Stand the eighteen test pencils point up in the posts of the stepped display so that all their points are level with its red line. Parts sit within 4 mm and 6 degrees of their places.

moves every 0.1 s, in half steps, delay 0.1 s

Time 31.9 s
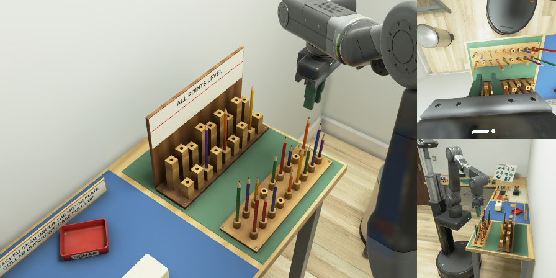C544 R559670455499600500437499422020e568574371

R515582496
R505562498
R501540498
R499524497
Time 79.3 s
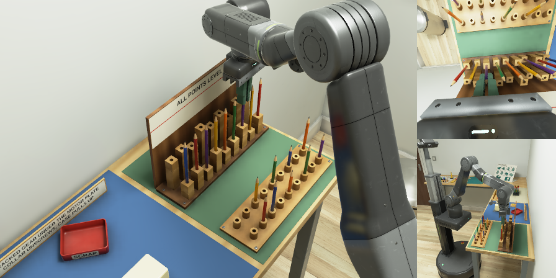C544 R522684477500600500437500422006e547590395

hold
R501500498500500500514
hold
hold
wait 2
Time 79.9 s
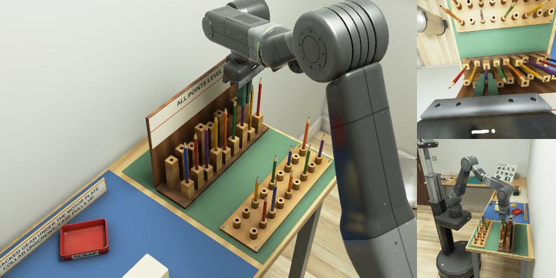C544 R522685477500600500437500422006e547590396

hold
R501494498
R499474497
R501454498
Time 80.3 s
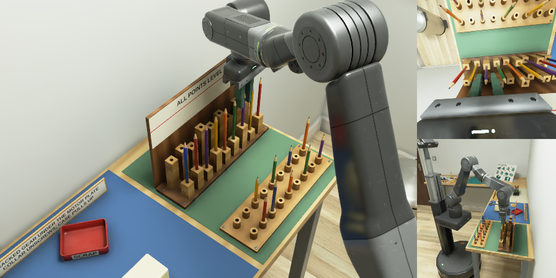C544 R522685477500600500437500422020e547590396

R502438496
R509434495
R536444491
R566464483
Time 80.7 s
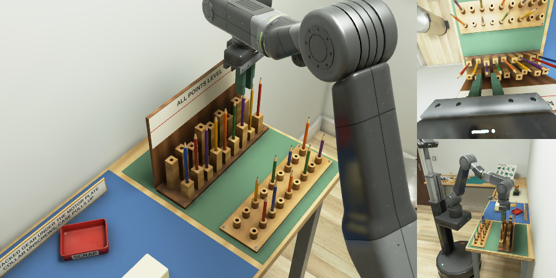C544 R522673477500600500437500422020e549587392

R587484480
R595500477
R598518477
R595532477
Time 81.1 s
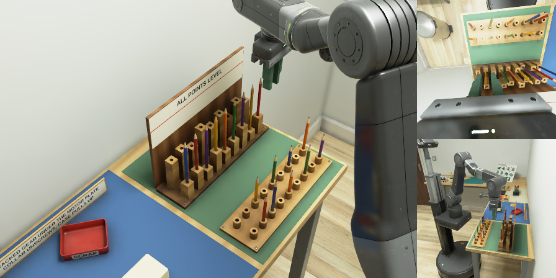C544 R539669473500600500437499422020e558582387

R586552479
R571568481
R546582487
R521588493
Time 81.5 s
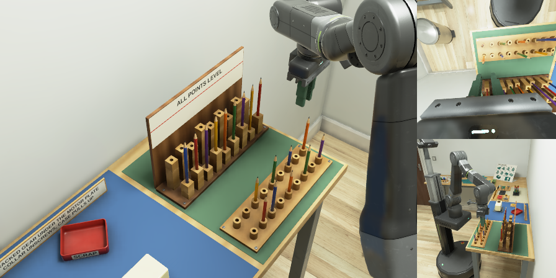C544 R558680469499600500437499422020e564580386

R506572496
R502550496
R502528496
R501516498
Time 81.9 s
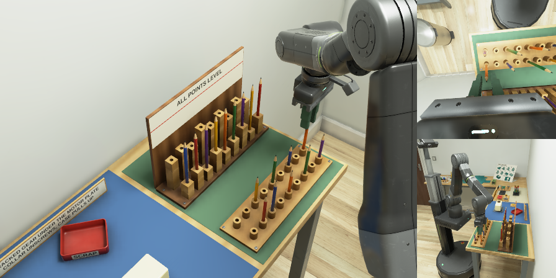C544 R561696468500600499437499422020e564584393

hold
R499500497
hold
hold
R499498497500500500480
